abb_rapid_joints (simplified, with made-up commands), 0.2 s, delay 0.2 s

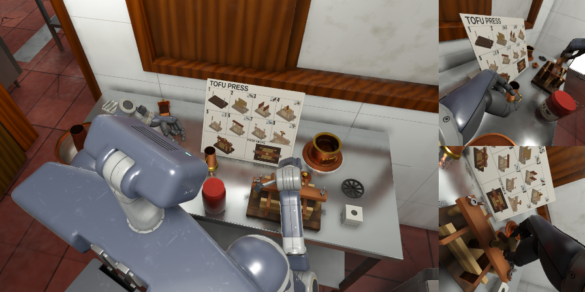R joints 36 32 -59 103 14 -77 -15, 537 -142 201, 26 -32 -91, 78 63 1, 15, tips 15 26 124, 15 68 126, 7 45 62, -10 43 56, -22 42 51. L joints 77 52 -71 69 106 -80 -20, 469 311 202, -23 -73 -65, -96 30 0, 5, tips 15 -32 125, 16 -61 125, 6 -44 74, -10 -40 66, -22 -39 60. Torso joints 771. Base. Camera -107 -258 1179, 51 34 -79, 53 -85 -2
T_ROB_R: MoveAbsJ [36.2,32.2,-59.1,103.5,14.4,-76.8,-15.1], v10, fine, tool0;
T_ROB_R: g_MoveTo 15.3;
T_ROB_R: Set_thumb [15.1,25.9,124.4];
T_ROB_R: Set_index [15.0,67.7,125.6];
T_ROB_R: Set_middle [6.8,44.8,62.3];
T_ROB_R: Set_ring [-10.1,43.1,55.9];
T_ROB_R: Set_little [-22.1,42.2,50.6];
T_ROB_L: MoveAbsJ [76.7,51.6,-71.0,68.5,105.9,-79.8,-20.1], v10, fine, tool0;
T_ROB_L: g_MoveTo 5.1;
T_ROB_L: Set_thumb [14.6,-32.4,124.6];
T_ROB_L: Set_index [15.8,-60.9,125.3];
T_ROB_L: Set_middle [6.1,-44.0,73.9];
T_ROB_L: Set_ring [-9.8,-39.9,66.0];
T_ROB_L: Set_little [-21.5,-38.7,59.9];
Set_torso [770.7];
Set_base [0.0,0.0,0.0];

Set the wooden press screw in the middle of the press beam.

T_ROB_R: MoveAbsJ [36.4,31.5,-59.4,103.1,13.9,-76.0,-15.2], v20, fine, tool0;
T_ROB_R: g_MoveTo 0.0;
T_ROB_R: Set_thumb [16.1,44.4,119.5];
T_ROB_R: Set_index [17.6,49.7,120.6];
T_ROB_R: Set_ring [-10.4,42.5,56.2];
T_ROB_R: Set_little [-21.4,41.3,51.3];
T_ROB_L: Set_thumb [14.8,-32.4,124.7];
T_ROB_L: Set_index [15.3,-60.9,125.3];
T_ROB_L: Set_middle [6.1,-43.9,73.8];
T_ROB_L: Set_ring [-9.8,-39.8,66.0];
T_ROB_L: Set_little [-21.3,-38.6,59.9];
